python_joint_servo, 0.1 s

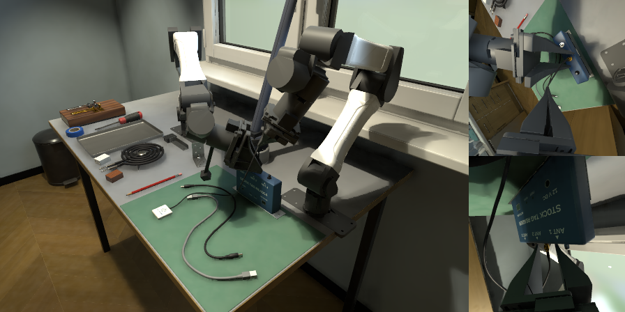R joints 62 27 93 25 26 -52, 154 174 105, -68 64 -36, -68 -73 0, 28. L joints 1 -44 119 81 69 47, 181 209 199, 37 -36 -86, -57 64 -51, 0. Camera 623 645 513, -56 -67 -49, -77 64 -1
right.servo_j([1.085, 0.473, 1.622, 0.436, 0.449, -0.914])
right.gripper.move(0.028)
left.servo_j([0.010, -0.763, 2.077, 1.413, 1.212, 0.825])
left.gripper.move(0.000)

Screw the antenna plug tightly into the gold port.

right.gripper.move(0.022)
